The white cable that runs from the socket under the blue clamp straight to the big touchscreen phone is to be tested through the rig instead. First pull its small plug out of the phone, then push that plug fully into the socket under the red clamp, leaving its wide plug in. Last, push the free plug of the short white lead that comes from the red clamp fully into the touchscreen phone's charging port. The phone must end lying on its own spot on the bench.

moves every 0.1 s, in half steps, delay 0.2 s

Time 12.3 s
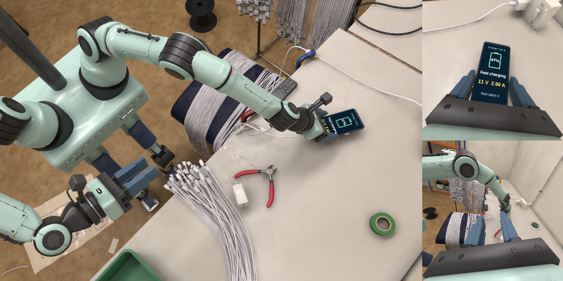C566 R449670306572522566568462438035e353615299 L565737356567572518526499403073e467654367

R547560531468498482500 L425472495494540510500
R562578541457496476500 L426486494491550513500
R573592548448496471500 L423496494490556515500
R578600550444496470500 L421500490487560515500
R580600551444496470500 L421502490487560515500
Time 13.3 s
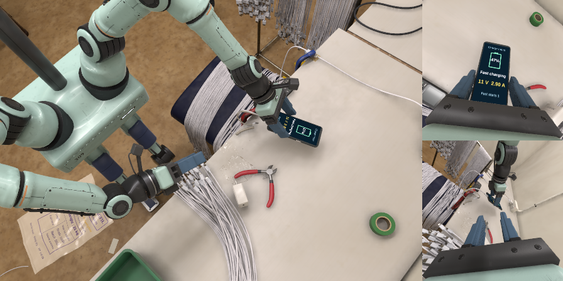C566 R475702323579533552548415481035e377631291 L532727353548581465459485410073e459623396

R578574547475498486500 L420496497490558515500e498494527
R577566546484500491500 L419496498488558514500e500498518
R569556537491500495500 L426496499489554512500e502500513
R559544530 L438496498491546511500
R544530520 L455496500493534508500
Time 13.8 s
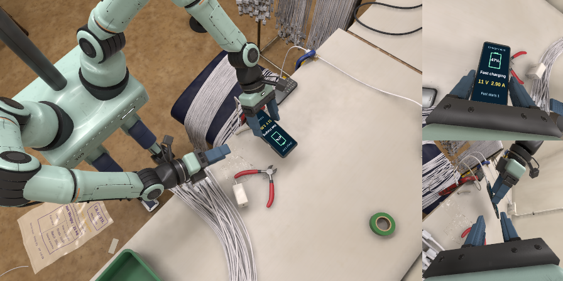C566 R491719333581534547538408500035e394646294 L514727352519580444428472436073e458622401

R529520515 L470498501495522506500
L484498500
L494498498499504502500
hold
hold
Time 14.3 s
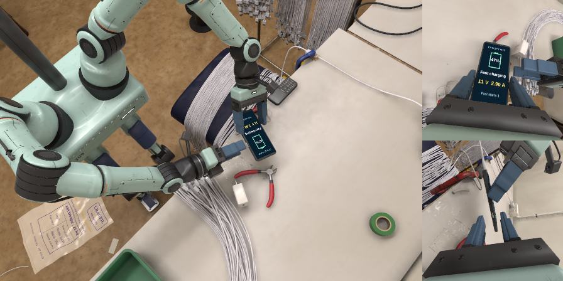C566 R498724337582534547538407501035e399651297 L506726352503578438418466453073e458622402

L502500501
hold
hold
R509504505
R519508511
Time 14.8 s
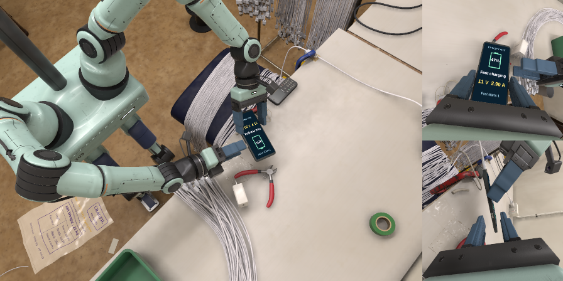C566 R498724337582534547538407500035e399651297 L506726352503579438418466453073e459622402

R537514522
R550520528502502501500
R559524533
R560526534
R557524532
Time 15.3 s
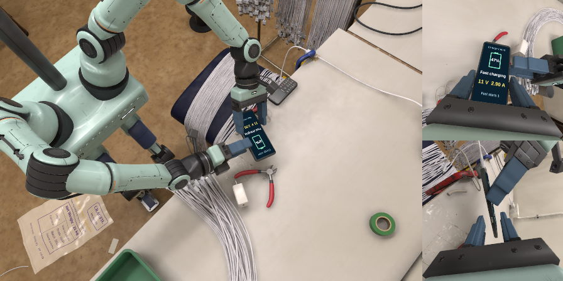C566 R504726340582534547538407500035e403655299 L506726352503579438418466453073e459622402

R550522528
R540516521
R528510514
R516506506
R507504504
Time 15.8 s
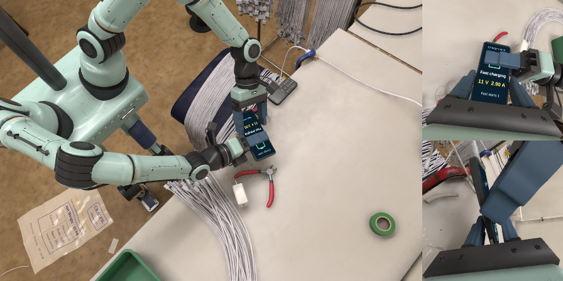C566 R516732347582534546538408500035e411665307 L506726352503579438418466453073e459622402

hold
hold
hold
R500500500500500500465
hold
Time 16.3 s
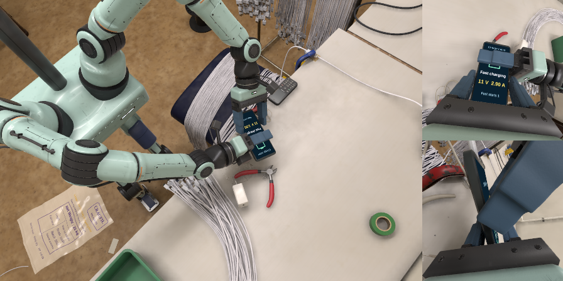C566 R518733348582534546538408500035e412666308 L506726352503579438418466453073e459622402

hold
hold
hold
hold
L500500500500500500521
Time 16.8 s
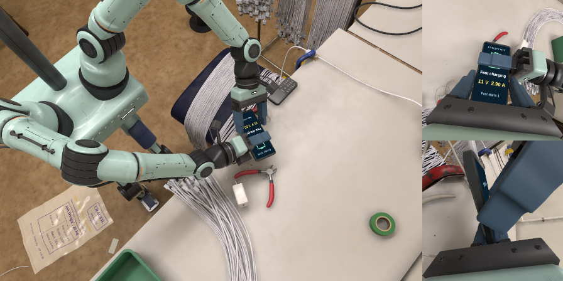C566 R518733348582534546538408500013e412666308 L506726352503579438418466453073e459622402

hold
hold
hold
hold
hold
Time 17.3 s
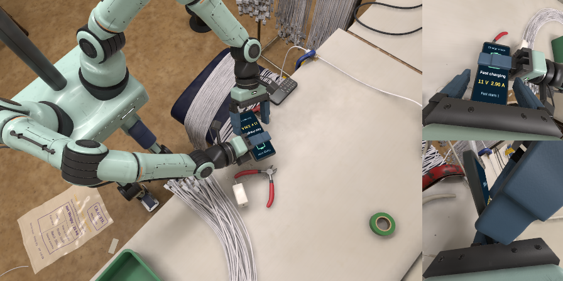C566 R518733348582534546538408500013e412667308 L506726352503579438418466453094e459622402

L495500509498500499500
R500498500 L489500519497500497500
L478498537494498498500
L469498550493496496500
L466498560491496495500
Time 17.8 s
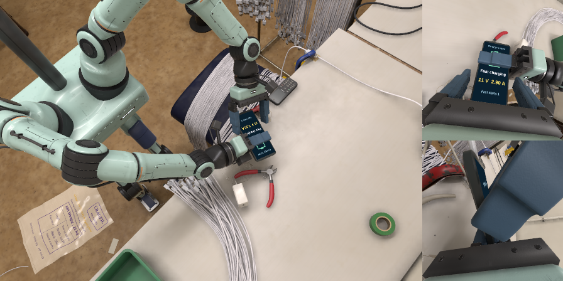C566 R518733348582534546538408500013e412667308 L506726353503578438418466454094e458622403

L464500562491496495500
L471500549493498496500
L480500535494498498460
L490500515496500499460
L496502505498500499460
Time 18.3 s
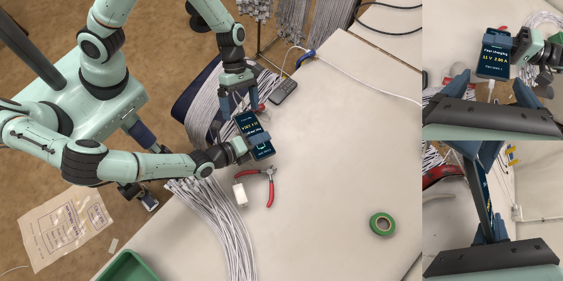C566 R518733348582534546538408500013e412666308 L499726365508574433418466453094e455619411

L500502497500500500467
L503502497
L501500498
hold
hold
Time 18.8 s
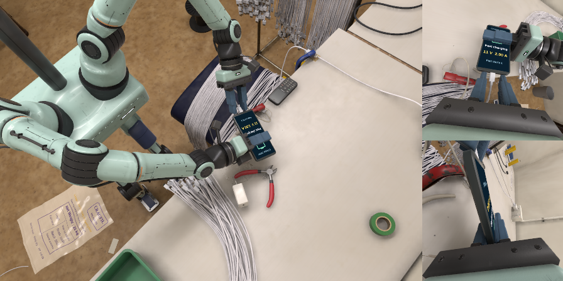C566 R518733348582534546538408500013e412666308 L497726367509573432418466454028e455619412

hold
hold
L500500500500500500472
hold
hold
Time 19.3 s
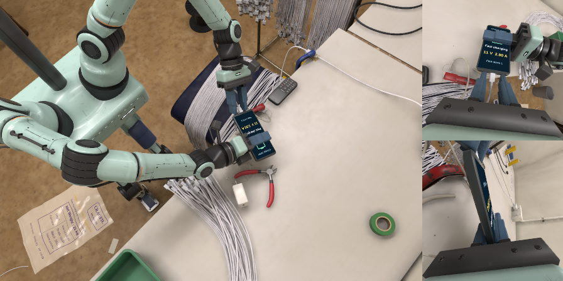C566 R518733348582534546538408500013e412666308 L497726367508573432418466454028e455619412

hold
L497498503
L495498509
L490496518
L486496525
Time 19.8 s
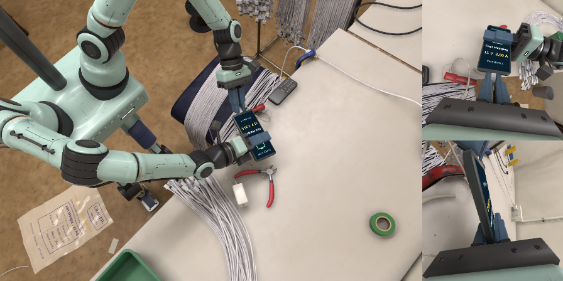C566 R518733348582534547538408500013e412666308 L498726367509573432418466453010e455619412

L485494529
L484494531
R499500492 L488494526
R488498495 L490498521
R475496486 L496502523501498496500
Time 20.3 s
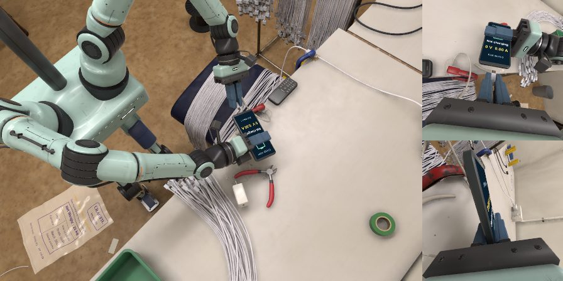C566 R518732348582534546538408500013e412666308 L495725372509573432418466453010e453617414

R459494477 L501508533502492491500
R444492467 L511520542503484481500
R429492459 L522532551504476471500
R425490458 L533546553506470463500
R429492462 L542554555507468458500
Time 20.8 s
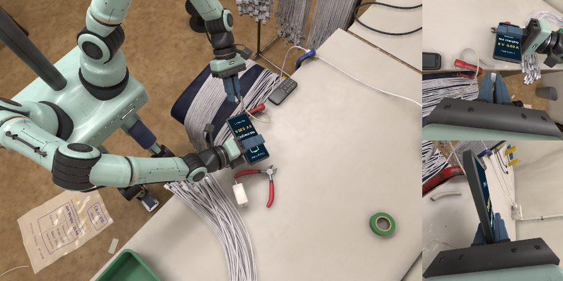C566 R510732343582534546538408500013e407661302 L495727379518572433419472449010e452617416

R444492470 L544560549507470461500
R460494479 L541564538508474467500
R476498487 L534562522507480477500
R488498495 L523556507
R496500499 L517544496
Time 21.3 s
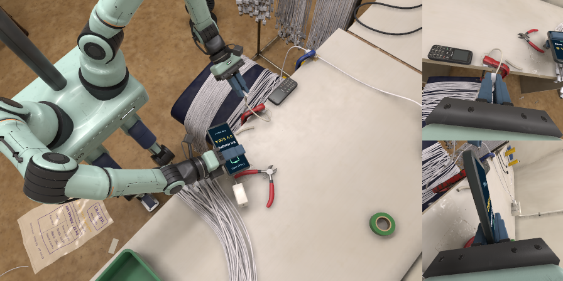C566 R498730336582534546538408500013e401655296 L503738388548566443427495432010e461625416

L511532494500498497500
L507518495
L503508497
hold
hold
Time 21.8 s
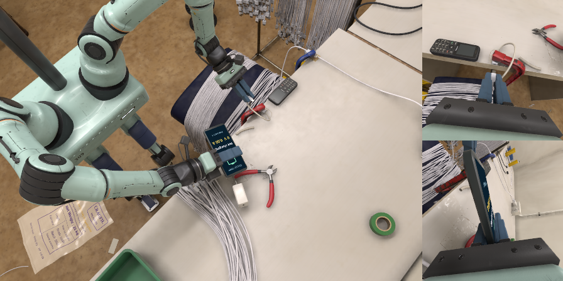C566 R496730336582534546538408500013e400654296 L507747389555564447430500428010e469635413

hold
hold
hold
hold
hold
